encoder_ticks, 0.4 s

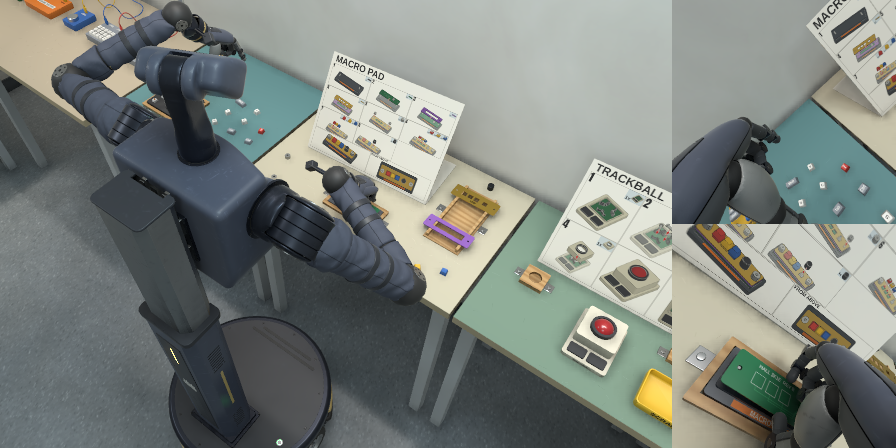R joints 30 32 -61 121 8 -91 67, 448 -97 20, 0 -1 -100, 100 -5 0, 23, tips 16 20 106, 17 73 108, 6 43 69, -10 41 61, -22 40 55. L joints 32 80 -15 117 77 -74 21, 480 381 262, 0 0 -100, -98 17 0, 72, tips 15 12 123, 15 -105 124, 6 -44 75, -10 -40 66, -22 -39 60. Torso joints 697. Base. Camera -413 -671 1236, 50 37 -78, 59 -80 -1
2392,2414,1359,3427,2143,1009,2809,23,16,20,106,17,73,108,6,43,69,-10,41,61,-22,40,55,2409,2958,1880,3383,2925,1201,2287,72,15,12,123,15,-105,124,6,-44,75,-10,-40,66,-22,-39,60,697,0,0,2048

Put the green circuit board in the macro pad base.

2389,2410,1356,3422,2137,1011,2811,8,16,23,106,17,70,106,6,43,69,-10,41,62,-22,40,55,2409,2958,1880,3383,2924,1201,2287,72,15,12,123,15,-106,124,6,-44,74,-10,-40,67,-21,-39,60,697,0,0,2048
